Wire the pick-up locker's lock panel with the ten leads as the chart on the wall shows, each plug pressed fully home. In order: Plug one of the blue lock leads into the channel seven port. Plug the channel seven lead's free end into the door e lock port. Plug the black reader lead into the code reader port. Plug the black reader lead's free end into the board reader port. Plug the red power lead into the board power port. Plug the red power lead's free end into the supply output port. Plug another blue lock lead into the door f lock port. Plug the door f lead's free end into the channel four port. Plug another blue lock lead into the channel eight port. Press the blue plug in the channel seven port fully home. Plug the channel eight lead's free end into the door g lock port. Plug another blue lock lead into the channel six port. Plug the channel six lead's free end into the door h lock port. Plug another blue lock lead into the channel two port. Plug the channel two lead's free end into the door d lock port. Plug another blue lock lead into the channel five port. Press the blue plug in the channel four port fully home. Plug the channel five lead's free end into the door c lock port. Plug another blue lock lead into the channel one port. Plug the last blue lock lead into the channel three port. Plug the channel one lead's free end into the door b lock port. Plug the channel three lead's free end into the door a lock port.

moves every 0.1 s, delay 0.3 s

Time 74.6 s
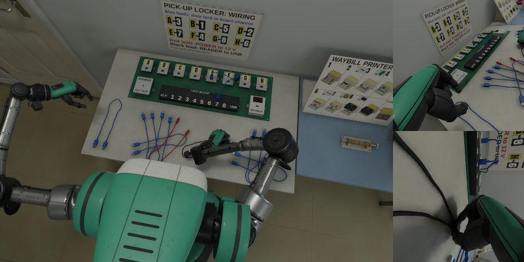C571 R533764325570571496507499600001t515538622i515563624m507544565r490542558l479541553e566679298 L384711353537592487432518429011t515472624i515434625m507457574r490460566l478461559e347677262

R502482499499500501500i504476491m500501499e507485494
R503469502502502505500t502516494i504480493r500501499e513480487
R504463504506505509500t501510497i502487496r500501499l500500499e522479480
R506460506510509514500t501507498i502490497e526482474
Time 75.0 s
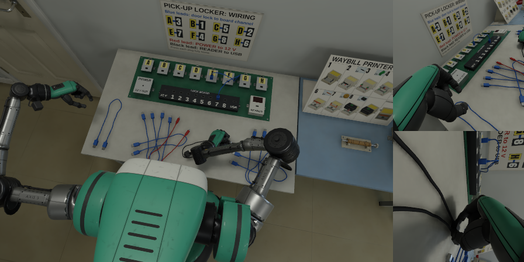C571 R534761324570571495506500600002t515536623i515561625m507545563r490543556l478542551e568676297 L384711354537592486432517429011t515472624i515434625m507457574r490460566l478461559e347677262

R507460508512512518500
R509463511513514520500
R510465513514515520500
R511471515515517519500
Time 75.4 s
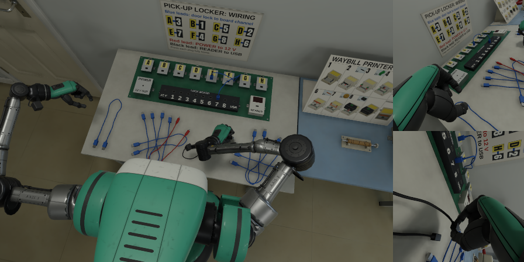C571 R535746327555584498519491598003t515535623i516561625m507545562r490543556l478542550e578669287 L384711353537592486432517429011t515472624i515434625m507457574r490460566l478461559e347678262

R512476518515518519500e516501478
R514483522515519518500e512503484
R515487525515519518500e509505488
R516493525515520517500e507508491
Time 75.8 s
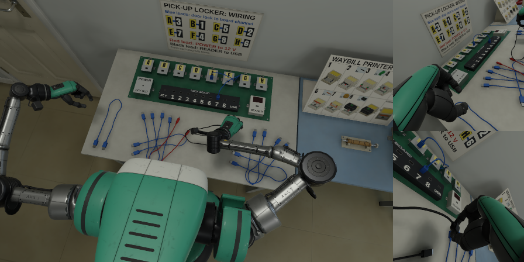C571 R538734334529595506545481587003t515535623i516561625m507545562r490543556l478542550e588669276 L384711353537592487432518429011t515472624i515434625m507457574r490460566l478461559e347677262

R515496525516520516500e504508496
R515499525516521515500
R516500525516522515500t500510497i501489497
R518503524516522514500t501508497i501491497
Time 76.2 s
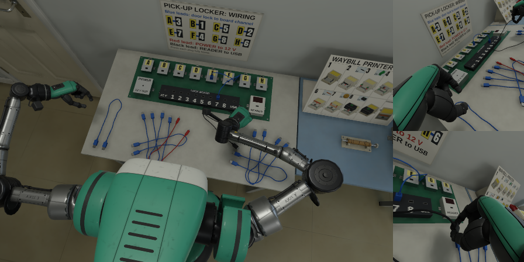C571 R543731345509597521573479566003t515535623i516561625m507545562r490543556l478542550e591671272 L384711353537592487432517429011t515472624i515434625m507457574r490460566l478461559e347677262

R519504523516522512500
R521506522515523511500
R524508520516523511500t501509498e497509507
R528511517516522509500e498509505
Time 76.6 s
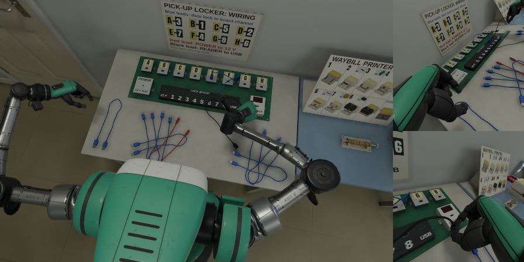C571 R550731356500591541592485535003t515535623i516561625m507545562r490543556l478542550e591676274 L384711353537592487432517429011t515472624i515434625m507457574r490460566l478461559e347677262

R531513514515522508500e499510503
R532515512514521507500
R531519510513518505500
R526525508509512502500t501512496i501489497
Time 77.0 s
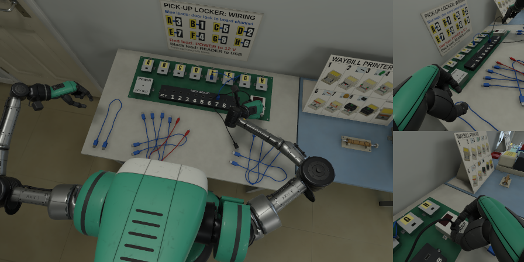C571 R561735364504581559600494501003t515535624i516561625m507545562r490543556l478542550e590680276 L384711354537592487432517429011t515472624i515434625m507457574r490460566l478461559e347677262

R520528506505507501500t502514495i502486496
R512527504t502517494i503484494e499518501
R506522501t503518493i504481493e500519499
R502512500t502516494i502483493
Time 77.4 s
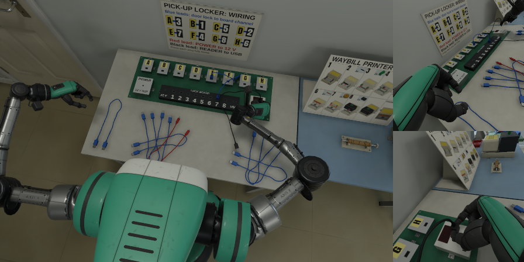C571 R572745369512573568598501482003t514535623i515561625m507545562r490543556l478542550e589686277 L384711353537592487432517429011t515472624i515434625m507457574r490460566l478461559e347677262

R500504499t501509497i500491497
Rt502508497
hold
hold
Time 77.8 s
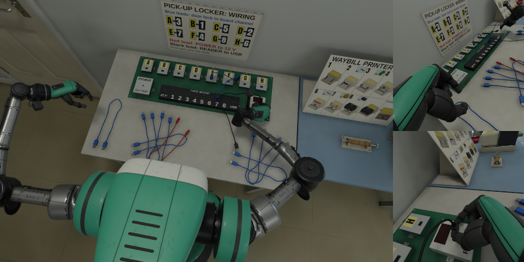C571 R574751369512572568598501481002t514535623i516561625m507545562r490543556l478542550e589691277 L384711353537592487432517429011t515472624i515434625m507457574r490460566l478461559e347677262

R497501500501502502500
R495501500503503503500e498508502
R495502500504504503500e499512500
R499502499503504503500e500513498
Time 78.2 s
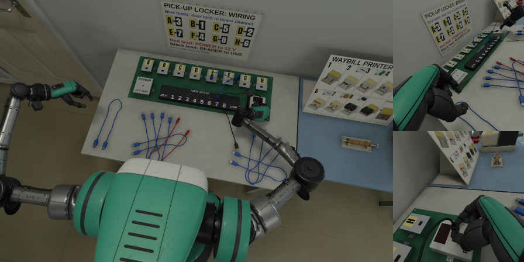C571 R574751369512572568598501481003t515535623i516561625m507545562r490543556l478542550e589691277 L384711353537592487432517429011t515472624i515434625m507457574r490460566l478461559e347677262

hold
hold
R500500500501500500500
hold
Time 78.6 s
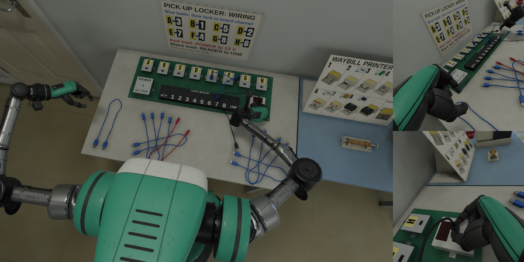C571 R573752369513570570597507476003t515535623i516561625m507545562r490543556l478542550e589695276 L384711353537592486432517429011t515472624i515434625m507457574r490460566l478461559e347677262

hold
R500500499500499498500
R500501499499498496500e499506500
R500503500
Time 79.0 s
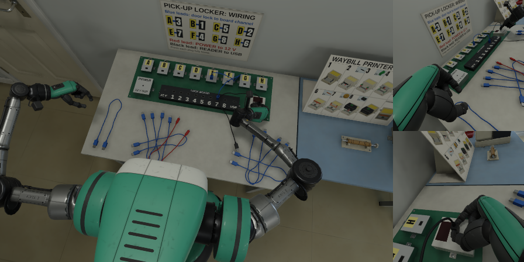C571 R573752369513569571597507476003t515535623i516561625m507545562r490543556l478542550e589695276 L384711353537592487432517429011t515472624i515434625m507457574r490460566l478461559e347677262

R500505500e499509499
R500504500e499508499
R500505499e499508498
Rt500511496i502489496
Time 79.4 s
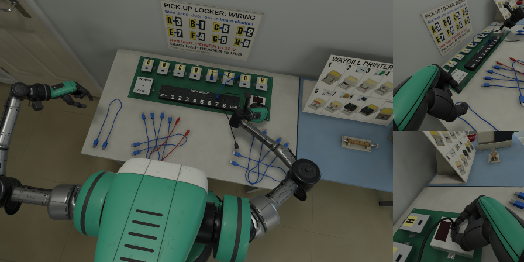C571 R572753369514569571597503478003t515535623i516561625m507545562r490543556l478542550e589698276 L384711353537592487432517429011t515472624i515434625m507457574r490460566l478461559e347677262

R500503500500500500500t500514495i502486495
Rt501516494i503484494
Rt501519493i503482493
R501503500t502522491i504478491
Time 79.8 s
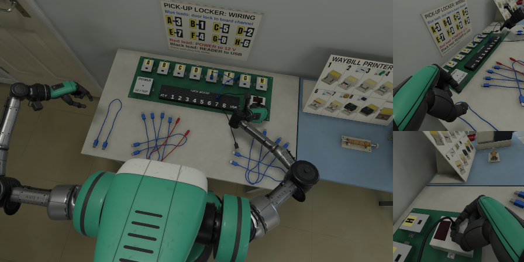C571 R572753369514569571597503477003t515535623i516561625m507545562r490543556l478542550e588699276 L384711353537592487432518429011t515472624i515434625m507457574r490460566l478461559e347677262

R501504500498499500500
R501505501497498499500e500504499
Rt501521492
hold
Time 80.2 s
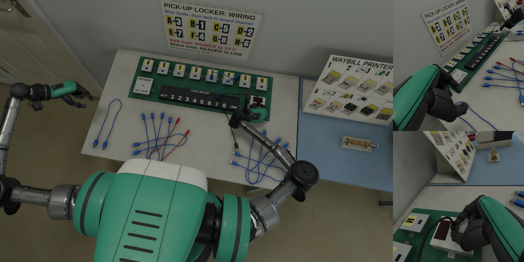C571 R572753369514569571597503478002t515536623i517560625m507545562r490543556l478542550e588700276 L384711353537592487432518429011t515472624i515434625m507457574r490460566l478461559e347677262

hold
R500503500501503501500t502527488i502473487e498507501
R499502499503506502500t503528487i503472486e496512501
R499505500502505502500t503529487i503471486
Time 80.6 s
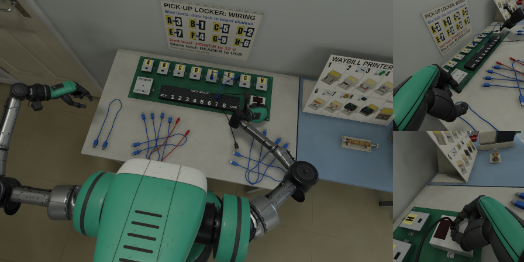C571 R572754369514570570598502479002t515536623i518560625m507545562r490543556l478542550e588700275 L384711353537592487432518429011t515472624i515434625m507457574r490460566l478461559e347677262

R498507500e496511501
R497510500e496512501
R496512501e496511500
R496513501499500501500e495510501
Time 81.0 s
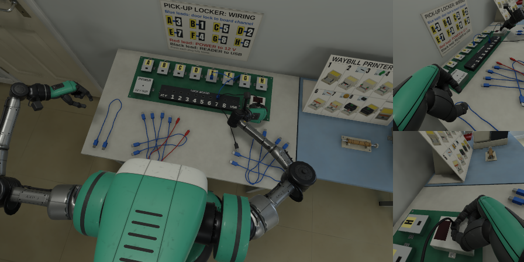C571 R572754369517568571596504474002t515536623i516560625m507545562r490543556l478542550e587704276 L384711353537592487432518429011t515472624i515434625m507457574r490460566l478461559e347677262

R496515501e495511501
R496515501e496511501
R495513501e497509500
Re497507501
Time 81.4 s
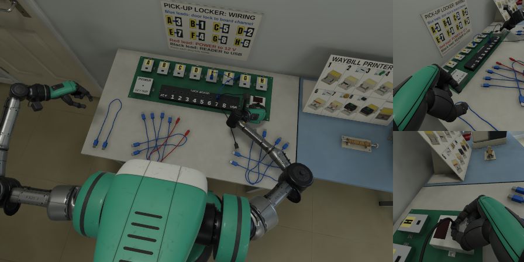C571 R572755369517567572596504473001t515537623i517561625m507545562r490543556l478542550e586708275 L384711353537592487432518429011t515472624i515434625m507457574r490460566l478461559e347677262

Rt503527487i505469485
hold
hold
R499507501
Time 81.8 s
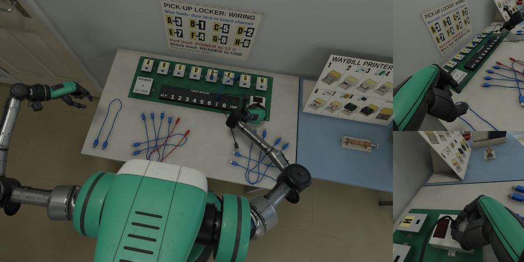C571 R572755369518567572596504473001t516538623i517562625m507545562r490543556l478542550e586709275 L384711353537592487432518429011t515472624i515434625m507457574r490460566l478461559e347677262

R502501500
R502499500
R501498500
hold
Rt504524489i505472487
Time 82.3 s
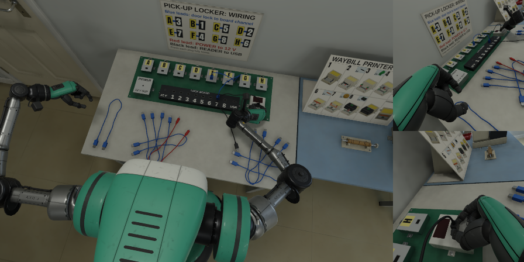C571 R572755369517568571596504473001t516537623i516562625m507545562r490543556l478542550e587709274 L384711353537592487432517429011t515472624i515434625m507457574r490460566l478461559e347677262

R500499500t503517493i504479492
Rt502511496i502486495m500500499
Rt502508498i501489497
R501499500t501503499i500496499m499500500
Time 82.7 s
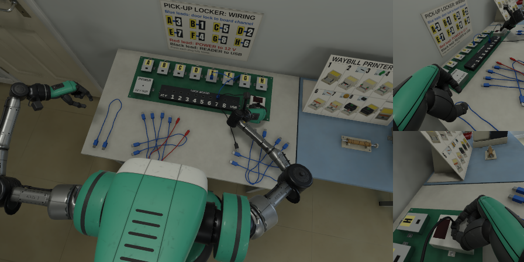C571 R572755369516569571596505474001t515537623i516562625m507545562r490543556l478542550e587709274 L384711353537592487432517429011t515472624i515434625m507457574r490460566l478461559e347677262

R501500499t500501500i500501500m500500501
R502500499t500500499
R502499498t500500499i500502500
R500493494t500499499i500503500
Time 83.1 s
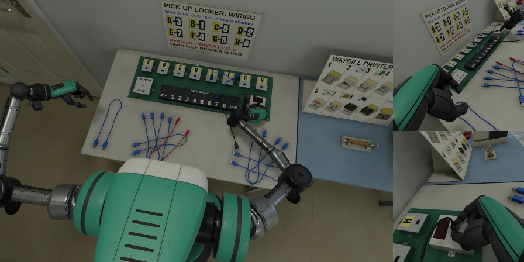C571 R572755369516569571596505473003t515535623i516562625m507545562r490543556l478542550e587709274 L384711353537592487432517429011t515472624i515434625m507457574r490460566l478461559e347677262

R498484489499500500500i500502500
R496474485496498501500t501500500i501500500
R495467484491495502500t501499500i500499500m500500501r500499501l500500501
R494462487485491503500t500496501i499500500m500499505r500498504l500498503e509478495
